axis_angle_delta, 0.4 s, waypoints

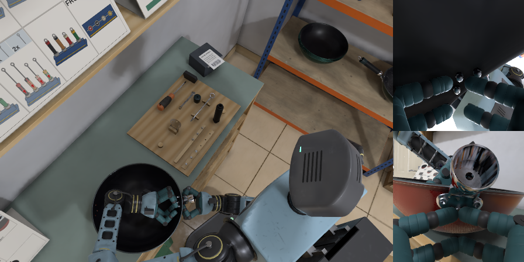R 287 188 51, 53 82 20, 82 -56 12, 0, tips 19 -7 109, 19 8 109, -19 4 107, -19 -4 106. L 268 192 82, -58 -79 -18, 48 -51 71, 11, tips 19 14 109, 19 -14 109, -19 -14 109, -19 14 109. Base. Camera 105 348 1090, 32 -34 -88, -60 -80 9

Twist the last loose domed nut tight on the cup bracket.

right position: -0.1 0.1 0.0; rotation: 0.48 0.78 0.40 1.5; thumb: 0.0 1.7 -1.9; index: 0.0 -2.4 -3.0; middle: 0.0 -2.1 -2.5; ring: 0.0 2.1 -2.4
left position: 0.0 0.0 0.0; rotation: -0.64 0.60 -0.47 0.1; gripper: 1.2; thumb: 0.0 0.0 0.0; index: 0.0 0.0 -0.1; middle: 0.0 0.0 0.0; ring: 0.0 0.0 0.0
base: 0.0 0.0 0.0
